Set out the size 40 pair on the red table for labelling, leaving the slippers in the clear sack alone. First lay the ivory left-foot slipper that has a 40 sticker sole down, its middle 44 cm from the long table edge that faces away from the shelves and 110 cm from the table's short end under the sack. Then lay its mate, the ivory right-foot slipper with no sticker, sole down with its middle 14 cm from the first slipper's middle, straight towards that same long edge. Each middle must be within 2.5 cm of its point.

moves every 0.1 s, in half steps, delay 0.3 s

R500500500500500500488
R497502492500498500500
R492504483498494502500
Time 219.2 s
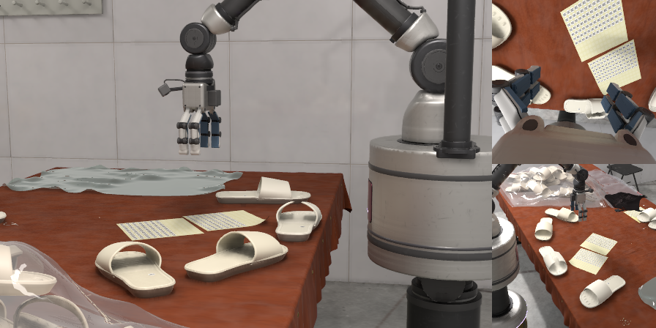C509 R475558674500600500531500595120e542448661

R482508462498486502500
R474514440496480504500
R464520417495474507500
R459522404493470507500
R454524396493468507500
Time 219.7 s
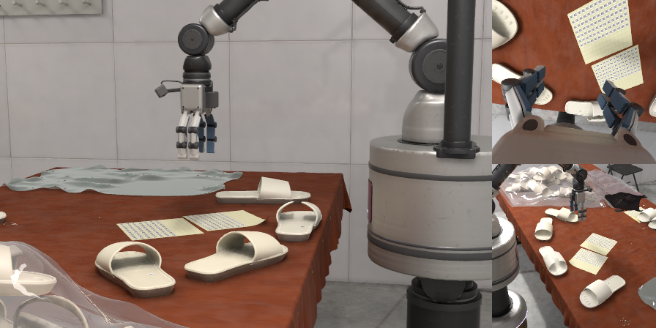C509 R472559669499600499525501597108e541448660

R454526394493468507500
R453528392491468507500
R454528394490468505500
R454530396490468505500
R454532394490470505500
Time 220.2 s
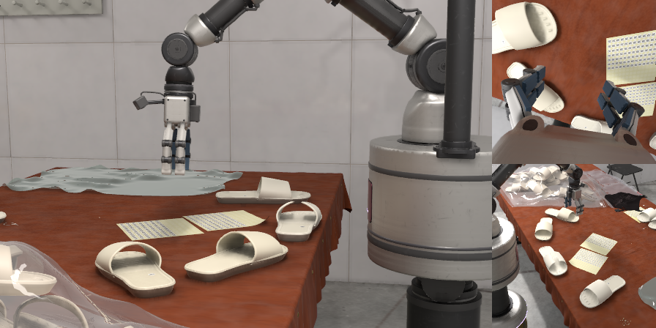C509 R461566642495599492496508600108e533457648

R456532398490470505500
R459532404490470505500
R464530417492474503500
R469528433492478503500
R480520454494484503500
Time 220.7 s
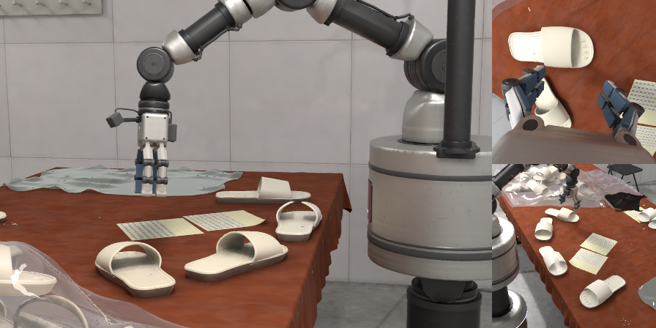C509 R450573619495599484472514595108e526468639

R487514471496488502500
R493508485
R497504492498498500500
hold
hold
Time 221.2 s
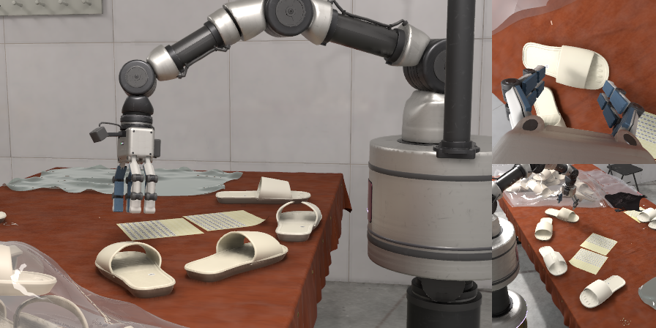C509 R445578605496598479457517589108e521482633

hold
R498508498
R497520494
R497540490
R497554486
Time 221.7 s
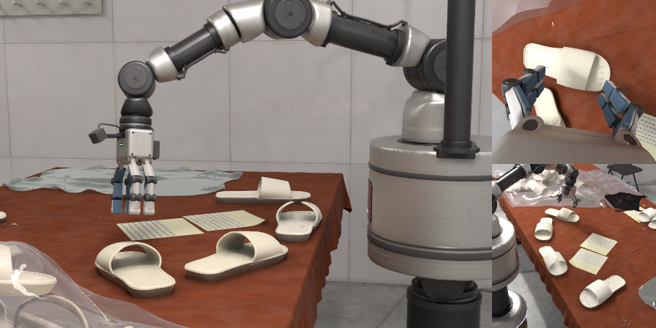C509 R444579605496598478457518588108e521483633

R499558486
R499550486500500500460
R499536490500500500460
R497524494500500500460
R498512498500500502460
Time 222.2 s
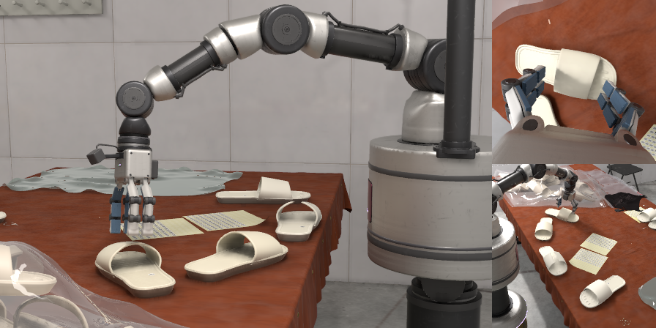C509 R444589602497598478457518588108e519491631

R500504500500500502467
hold
hold
R500498500
hold
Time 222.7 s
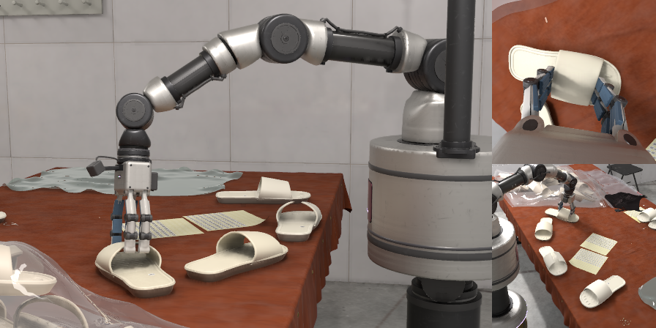C509 R444594601496598478457518588079e518495630

hold
hold
hold
hold
hold
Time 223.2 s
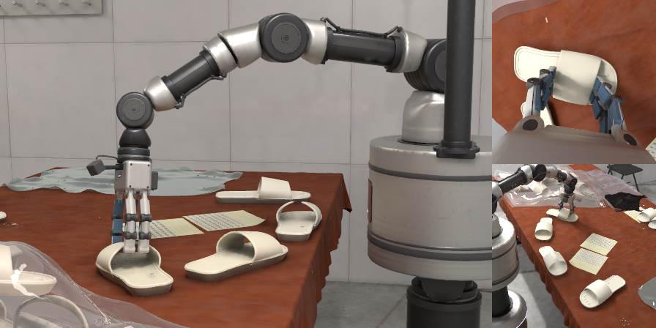C509 R444593601496597478457518588072e519495630

R500492502500502500500
R498482504
R490468517500510500492
R483462532502516500500
R476462546500526500500
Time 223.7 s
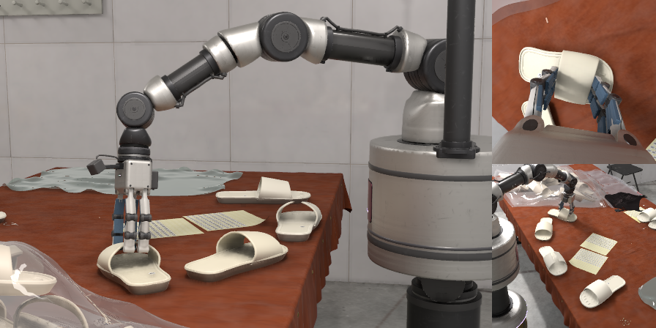C509 R444592601496597478458519589066e519493631

R469468557500532500500
R466476566500536500506
R464486568500536500500
R464494568500538500500
R464498568500538500500
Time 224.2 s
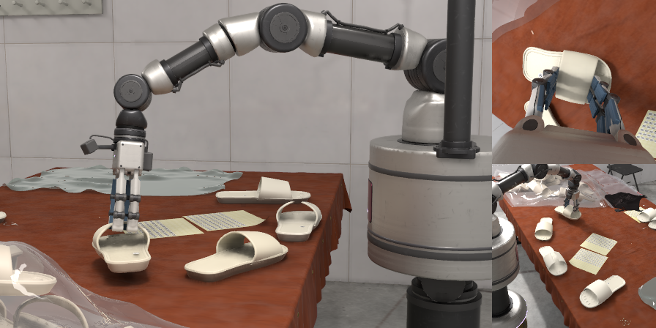C509 R438584611492598479475518595064e519490635

R466502564500534500500
R469508557500532502500
R475514549500526502500
R481516536500520500500
R488516523500512500500
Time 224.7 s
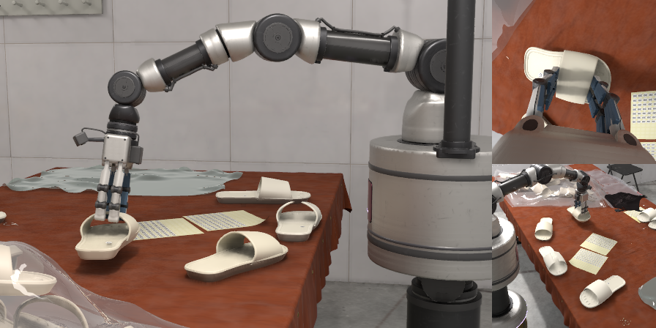C509 R429584629485598483509518598062e516496644

R493516511500508500509
hold
R498502500
R500498500
hold
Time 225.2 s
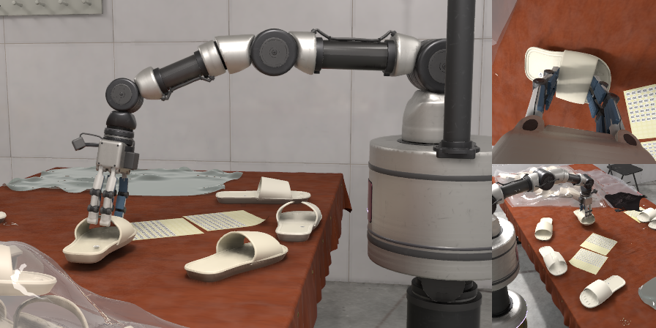C509 R426587635484598485520518596062e516503646

hold
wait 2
R500508500
R500516500
R500524500
R500524500
